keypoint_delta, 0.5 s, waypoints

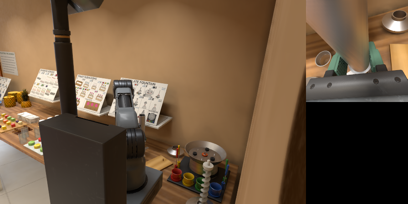R -56 600 1133, 58 35 74, 79 0 -62, 43. Base. Camera 727, 1 28 96, 100 -4 0

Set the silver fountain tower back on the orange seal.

R620468474558499463523499456 B500500500
